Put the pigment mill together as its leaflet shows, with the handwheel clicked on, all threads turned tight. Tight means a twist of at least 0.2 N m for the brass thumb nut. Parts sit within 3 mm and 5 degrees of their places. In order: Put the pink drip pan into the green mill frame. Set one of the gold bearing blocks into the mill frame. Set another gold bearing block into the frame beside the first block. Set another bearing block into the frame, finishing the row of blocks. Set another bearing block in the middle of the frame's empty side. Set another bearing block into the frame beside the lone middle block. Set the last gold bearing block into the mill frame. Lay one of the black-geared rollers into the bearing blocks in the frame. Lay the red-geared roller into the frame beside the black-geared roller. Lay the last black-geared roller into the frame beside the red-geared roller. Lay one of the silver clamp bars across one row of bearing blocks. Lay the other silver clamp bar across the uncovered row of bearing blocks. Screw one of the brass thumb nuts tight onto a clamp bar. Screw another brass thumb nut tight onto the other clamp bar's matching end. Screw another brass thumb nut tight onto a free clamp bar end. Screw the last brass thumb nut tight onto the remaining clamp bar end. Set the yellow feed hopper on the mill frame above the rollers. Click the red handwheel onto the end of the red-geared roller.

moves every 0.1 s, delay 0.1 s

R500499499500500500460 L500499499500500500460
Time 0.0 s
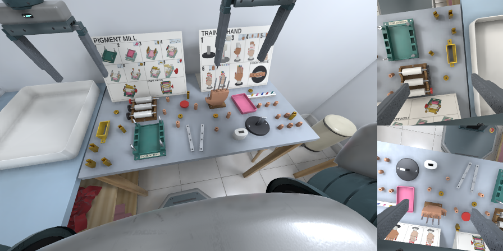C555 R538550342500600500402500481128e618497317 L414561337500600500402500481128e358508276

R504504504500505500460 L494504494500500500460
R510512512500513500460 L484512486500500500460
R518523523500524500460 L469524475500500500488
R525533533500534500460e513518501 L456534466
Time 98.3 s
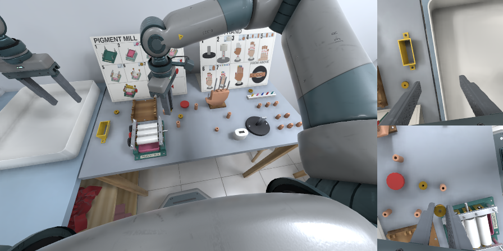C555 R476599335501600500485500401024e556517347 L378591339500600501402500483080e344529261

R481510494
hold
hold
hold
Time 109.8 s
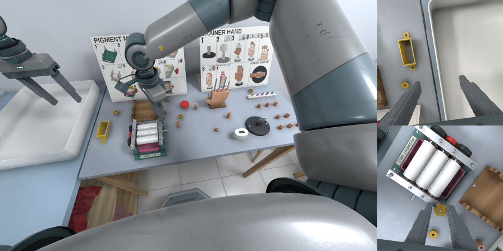C555 R469606333501600500424500565033e548511344 L378590339500600501402500483080e344529261

R500499499500420500500e504521508
R501500499500420500500
R501499500500420500500
R501499499500420500500e503519506
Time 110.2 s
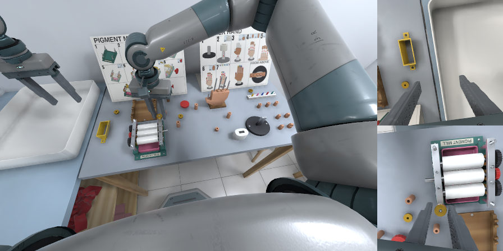C555 R469606333500600500401500485033e550517347 L378590339500600501402500483080e344529261

R501499500501420500500
R501499499501420500500
R501500499501420500500e501516504
R501500499500426500500e501521505
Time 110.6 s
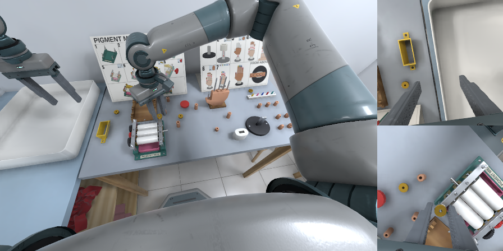C555 R469606333500600501456500410033e551522348 L378590339500600501402500483080e344529261

R501499499500446500500
R501499499
hold
hold
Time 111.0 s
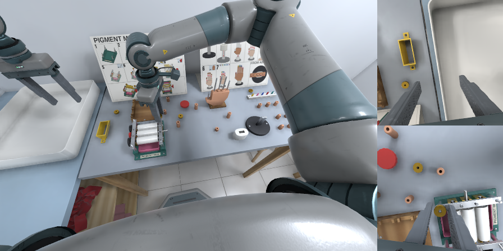C555 R469606333499600500490500401033e552526349 L378590339500600501402500483080e344529261

hold
hold
R501499499500524500467
R501499499500547499500
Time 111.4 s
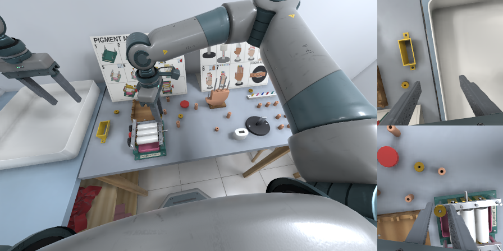C555 R469606333500600500487500401024e552526349 L378590339500600501402500483080e344529261

R501499499500567499500
R501499500500576499500
R501499500500579500500e497488497
R501499500500580500500
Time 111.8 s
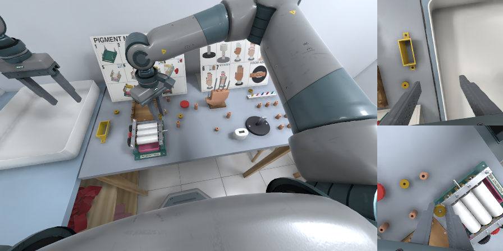C555 R469606333500600500423500436024e551523349 L378590339500600501402500483080e344529261

R501499500500580500500e495483495
R501499500500580500500
R502499500500580500500
R502499500500580500500
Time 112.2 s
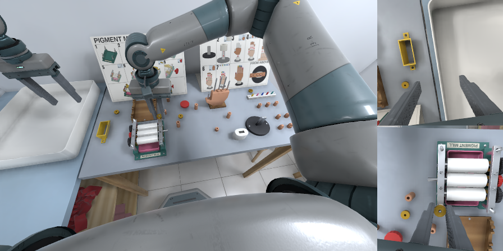C555 R469607333500600499401500516024e550518347 L378590339500600501402500483080e344529261

R502499500500580500500e496483494
R502499500500580500500
R502499500500580499500e493477491
R502499500500580499500
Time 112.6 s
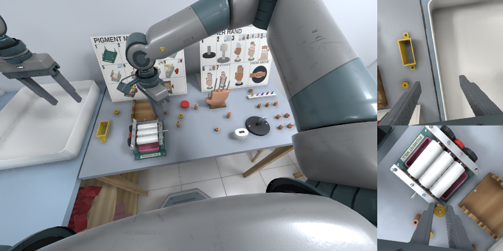C555 R469607333500600499448500585024e549512345 L378590339500600501402500483080e344529261

R502499500500580499500
R502499499500581499500
R503499499500583500500e490476488
R503499499500584500500
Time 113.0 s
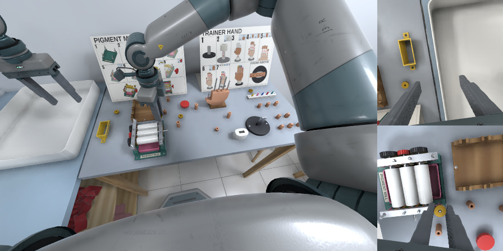C555 R469607333500600499531501595024e547505342 L378590339500600501402500483080e344529261

R503499499500584500500
R502499499500584500500e484472483
R502499499500584500500
R502499499500584500500
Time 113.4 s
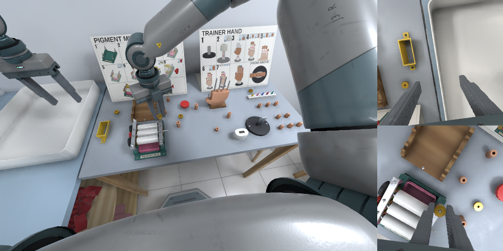C555 R469607334499600500594501535024e543496337 L378590339500600501402500483080e344529261

R502499499500584500500e477471476
R502499499499584500500
R502499499500565500500
R502499499500519499500
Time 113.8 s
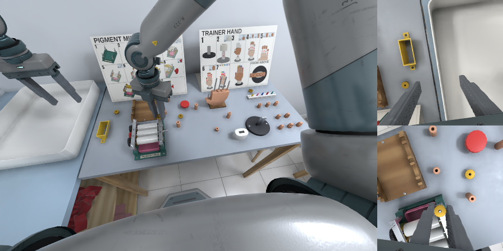C555 R469607334499600500587501451024e537487329 L378590339500600501402500483080e344529261

R501499499500472499510
R501499499500439499509
R501499499500423500500
R501499500500418500500e518532524
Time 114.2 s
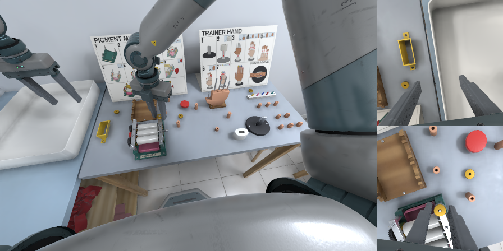C555 R469606333500600500600500490033e540492333 L378590339500600501402500483080e344529261

R501499499500417500500
R501499499500417500500
R501500499500416500500e513531518
R502500500500416501500
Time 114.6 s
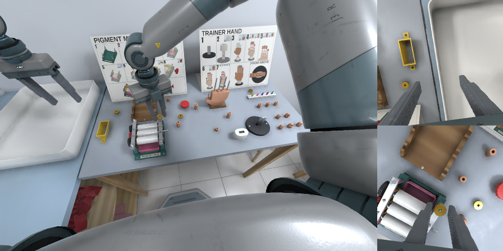C555 R469606333500600500570500571033e545501340 L378590339500600501402500483080e344529261

R502500500500417500500
R502499499500418500500e508527513
R501499499500419500500
R501499499500420500500
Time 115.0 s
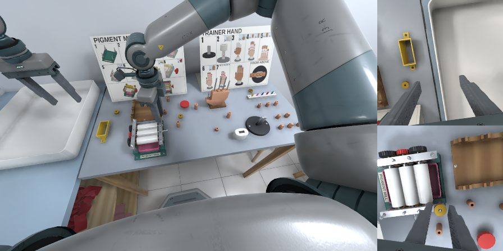C555 R469607333500600500489500599033e548509344 L378590339500600501402500483080e344529261

R501499499500420500500e504523509
R501499500500420500500
R501500499500420500500e503519507
R501499499500420500500
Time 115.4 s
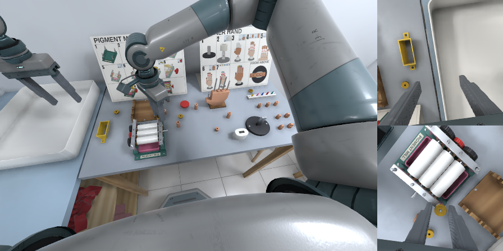C555 R469607333501600500418501557033e550516346 L378590339500600501402500483080e344529261

R501500499500420500500
R501499499500420500500e502518505
R501500500500420500500
R501499500500420500500
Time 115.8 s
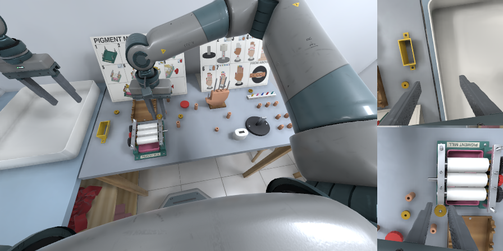C555 R469607333500600500403500475033e551521348 L378590339500600501402500483080e344529261

R501499499500420500500e501516504
R501499499501420500500
R501499499501420500500
R501500499500435500500
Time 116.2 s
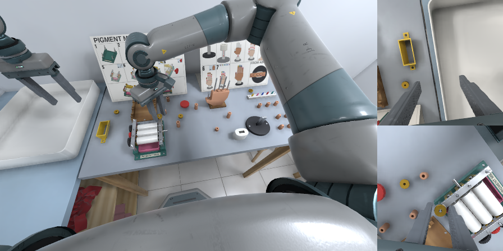C555 R469606333500600500465500406033e551526349 L378590339500600501402500483080e344529261

R501499500500458500500
hold
hold
R501499499
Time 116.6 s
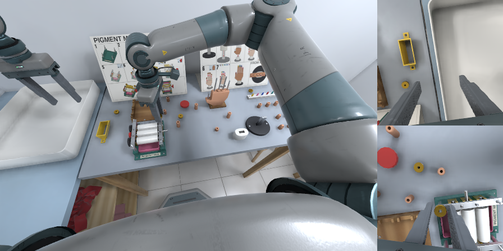C555 R469606333500600500490500400033e552528350 L378590339500600501402500483080e344529261

hold
R501499499500500500467
R501499499500515500500e498496499
R501499499500538500500
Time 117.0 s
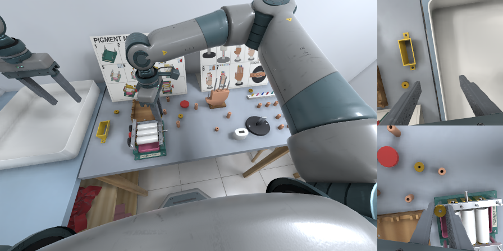C555 R469606333500600500488500401024e551528350 L378590339500600501402500483080e344529261

R501499499500559500500
R501499499500572500500e498487497
R501499499500577500500
R501499500500579500500
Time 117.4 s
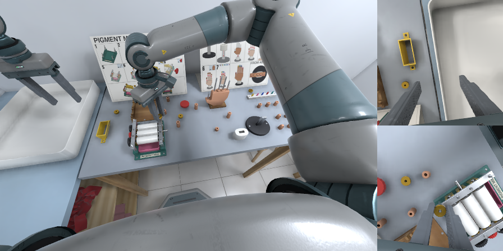C555 R469607333500600500422500438024e551524349 L378590339500600501402500483080e344529261

R501499500500580500500e497485496
R501499500500580500500
R502499500501580500500
R502499500501580500500e496483495
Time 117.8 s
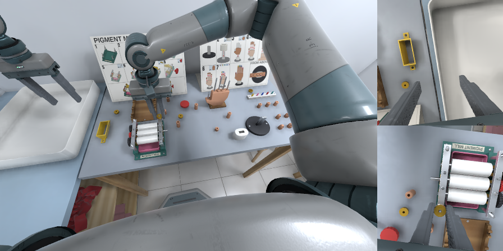C555 R469607333500600500400500507024e550519348 L378590339500600501402500483080e344529261

R502499500500580500500
R502499500500580500500e495481493
R502499500500580500500
R502499500500580500500
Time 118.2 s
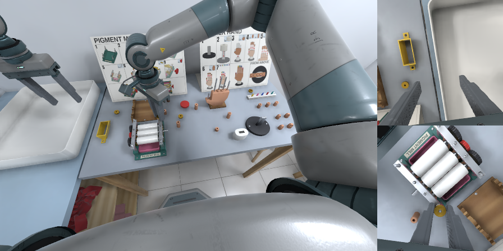C555 R469607333500600500440500580024e549513346 L378590339500600501402500483080e344529261

R502499499500580500500e492479491
R502499499500581499500
R502499499500583499500
R502499499500584499500
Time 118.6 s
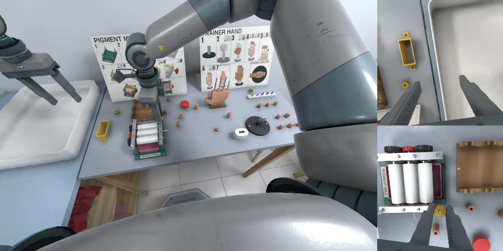C555 R469607333500600500522500598024e547507343 L378590339500600501402500483080e344529261

R502499499500584500500e488475487
R502499499500584500500
R502499499500584500500
R502499499500584500500e483471481
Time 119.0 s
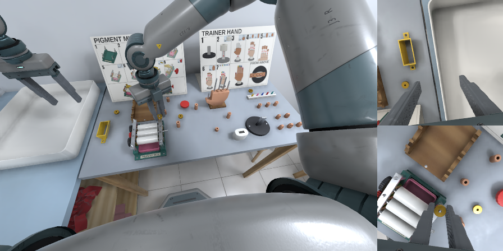C555 R469607334500600500594501533024e544499338 L378591339500600501402500483080e344529261

R502499499500584500500
R502499499500584500500
R502499499500578500500
R502499499500539500500
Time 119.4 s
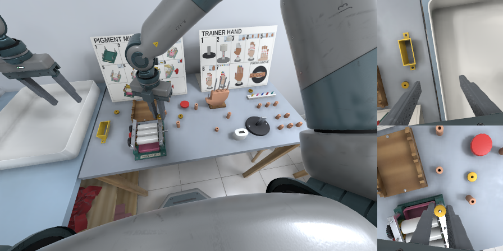C555 R469607334499600500590501457024e538489331 L378591339500600501402500483080e344529261

R502499499500490499510
R502499499500449499509
R501499499500428500500e516529522
R501500500500420500500
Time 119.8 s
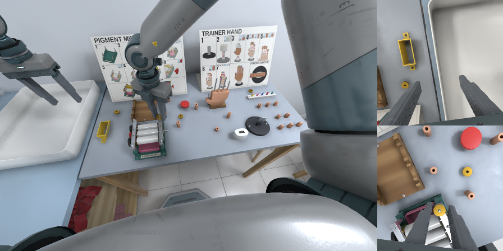C555 R469607333500600500598500482033e540492334 L378591339500600501402500483080e344529261

R500499500500417500500
R500499499500416500500
R501499499500416500500e512530517
R502500499500416501500
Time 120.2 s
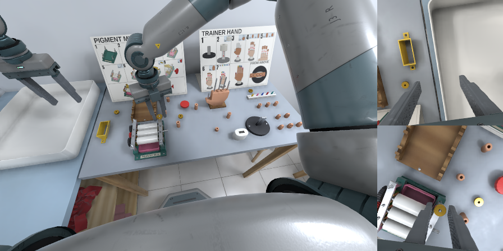C555 R469607333501600499576500565033e545502340 L378591339500600501402500483080e344529261

R502500500500416501500
R501500499500417500500e508526512
R501499500500419500500
R501499500500420500500
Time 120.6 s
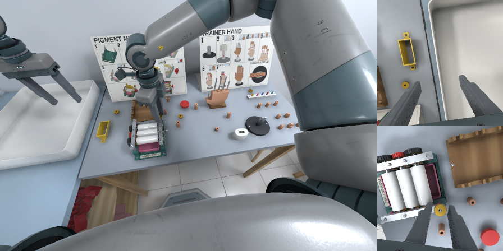C555 R469607333500600500497500600033e548509344 L378590339500600501402500483080e344529261

R501499499500420500500e505522509
R501499499500420500500
R501499499500420500500
R501499499500420500500e503518506
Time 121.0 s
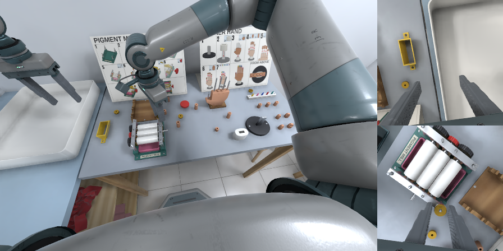C555 R469607333501600500423500563033e549516346 L378590339500600501402500483080e344529261

R501500499500420500500
R501500499500420500500
R501499499500420500500
R501499500500420500500e502518505
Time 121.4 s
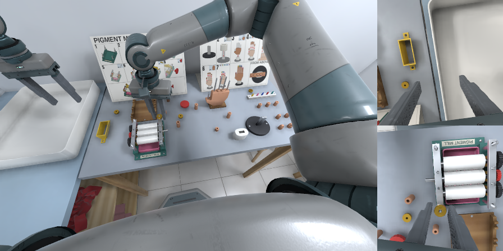C555 R469607333500600500401500483033e551521348 L378590339500600501402500483080e344529261

R501499500500420500500
R501499500500420500500e500513503
R501499499500420500500
R501499499501428500500e501519504
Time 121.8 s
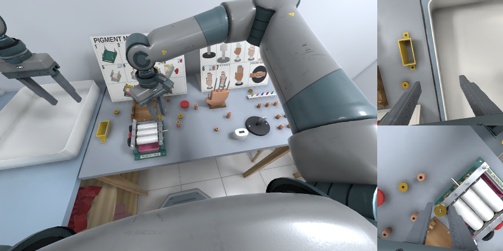C555 R469607333500600500448500414033e551526349 L378590339500600501402500483080e344529261

R501499499501449500500
R501500499
R501499499500488500500
hold
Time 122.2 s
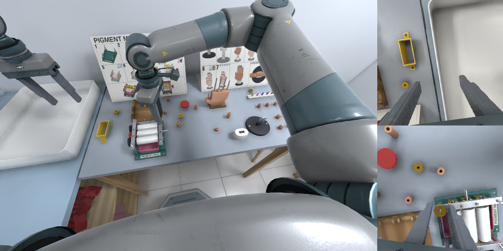C555 R469607333500600500490500401033e552529350 L378590339500600501402500483080e344529261

hold
hold
hold
R501500499500524501467
R501500499500548501500
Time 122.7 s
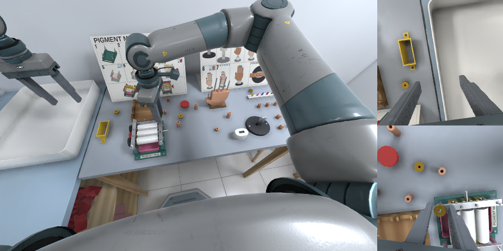C555 R469607333500600500491500400028e552530350 L378590339500600501402500483080e344529261

R502500499500568501500
R502500499500576500500e498490498
R502500499500578500500
R502500499499579500500
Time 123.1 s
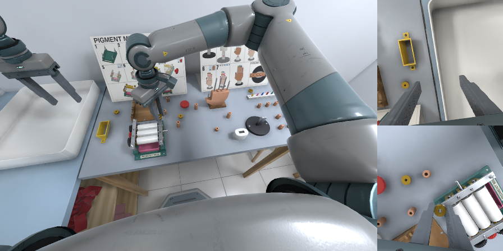C555 R469607333500600501430500428024e552527349 L378590339500600501402500483080e344529261

R502500499499580500500e497488497
R502500499500580500500
R502500500500580500500
R502500500500580500500e496486496
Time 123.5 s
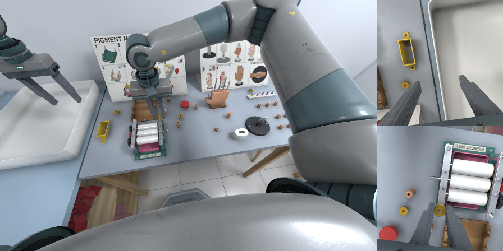C555 R469607333500600500400500505024e551523349 L378590339500600501402500483080e344529261

R502500500500580500500
R502500499500580500500e494482494
R502500499500580500500
R502500499500580500500
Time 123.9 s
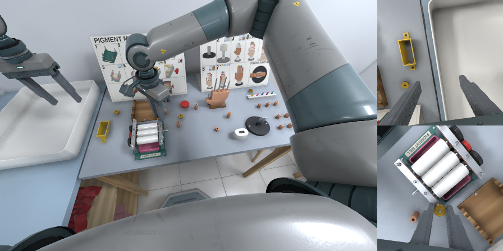C555 R469607333500600500438500579024e550517347 L378590339500600501402500483080e344529261

R502500499500580500500
R502500499500580500500e494481493
R502500499500581500500
R502500499500582500500
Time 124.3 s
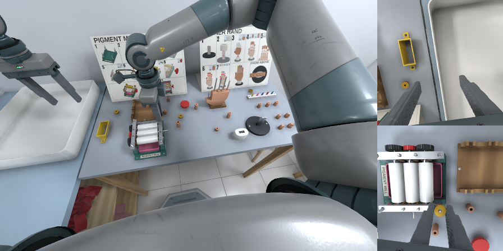C555 R469607333500600500519500598024e549511345 L378590339500600501402500483080e344529261

R502500499500583500500e491478490
R502500499500583500500
R502500499500584500500
R502500499499584500500e487475486
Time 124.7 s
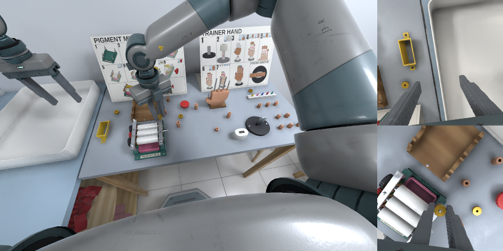C555 R469607333500600500588500547024e546504341 L378590339500600501402500483080e344529261

R502500499499584500500
R502500499499584500500
R502500499500569499500
R502500499500526499500
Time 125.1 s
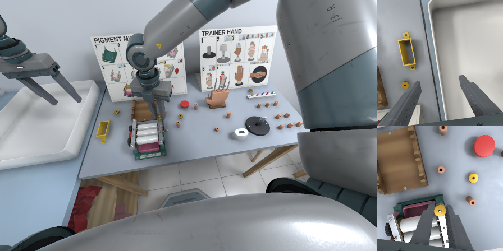C555 R469607333499600499592501461024e543496336 L378590339500600501402500483080e344529261

R502500499500479499510
R502500499500445499500
R502500499500428500500
R501499500500423500500e510527515
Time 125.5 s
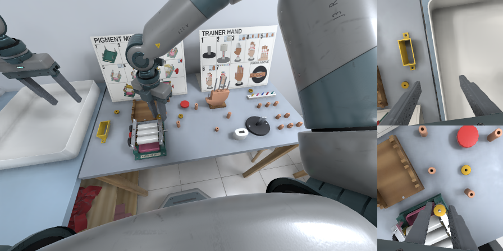C555 R469607333500600499597500475034e544500339 L378590339500600501402500483080e344529261

R501499499500421500500
R501499500500421500500
R501499499500421500500
R501499500500421501500e507524511
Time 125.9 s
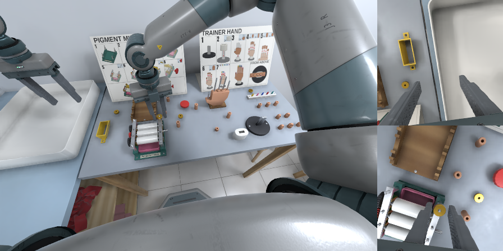C555 R469607333501600499583500555034e547507343 L378590339500600501402500483080e344529261

R501499499500421501500
R501499499500421501500
R501499499500420500500
R501499499500420500500e503520507
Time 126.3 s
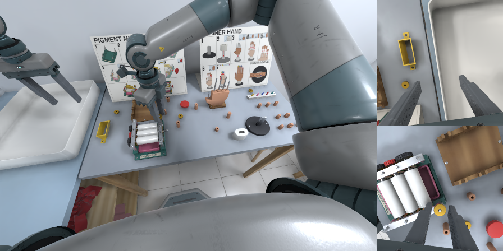C555 R469607333500600500514500599034e549514346 L378590339500600501402500483080e344529261

R501499500500420500500
R501500500500421500500
R501499499500421500500
R501500499500421500500e502517505
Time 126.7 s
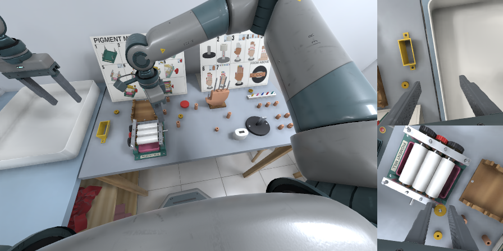C555 R469607333501600500434501575034e550520348 L378590339500600501402500483080e344529261

R501499499500421500500
R501499499500421500500
R501499499500420500500e502515504
R501500499500420500500
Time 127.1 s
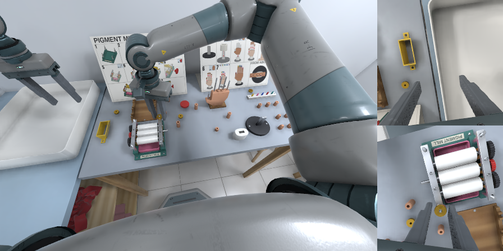C555 R469607333500600500400500501034e551524349 L378590339500600501402500483080e344529261

R501500499500427500500
R501499499500449500500
hold
hold
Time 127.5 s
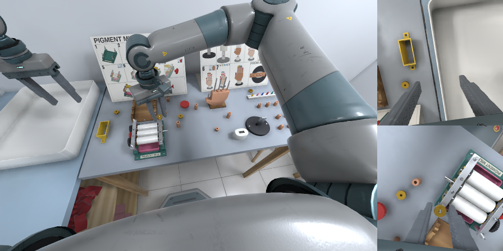C555 R469607333500600500424500435034e551528350 L378590339500600501402500483080e344529261

hold
hold
hold
R501500500500523501466e500495499
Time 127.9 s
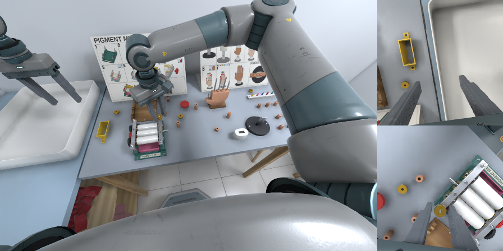C555 R469607333500600500428500431034e551528350 L378590339500600501402500483080e344529261

R501499500501546501500
R501499500501566501500
R501499500501575500500
R502499500500578500500e498488497
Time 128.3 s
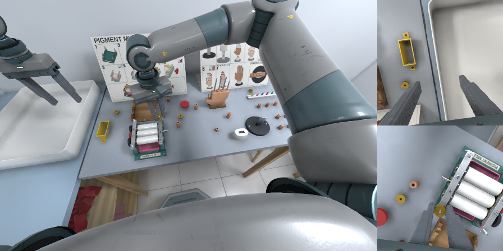C555 R469607333500600500405500470024e551525349 L378591339500600501402500483080e344529261

R502499500500579500500
R502499500500579500500e495484495
R502499500500579500500
R502499500500579500500
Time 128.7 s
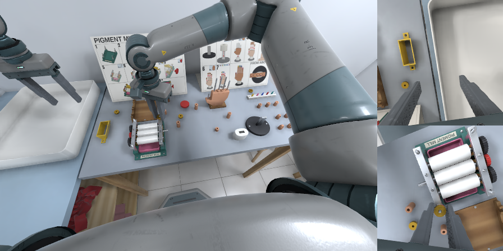C555 R469607333500600500414500551024e550520348 L378590339500600501402500483080e344529261

R502499500500579500500
R503499500500579500500e495483494
R503500500500579500500
R503500499500579500500
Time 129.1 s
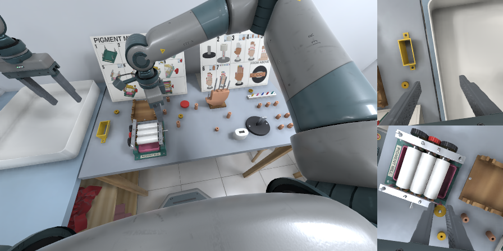C555 R469607333500600500481500598024e549515346 L378590339500600501402500483080e344529261

R503500499500579500500e493480492
R503500499500579499500
R503500499500579499500
R501499499500579499500
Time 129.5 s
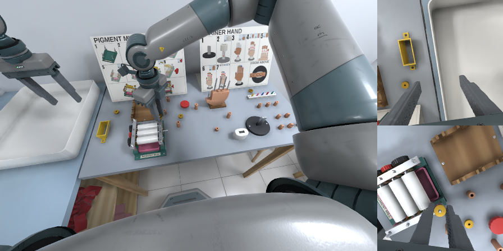C555 R469607333500600499560500580024e547509344 L378590339500600501402500483080e344529261

R501499500500580500500e490478489
R501499500500580500500
R502499500501580500500
R502499499501580499500
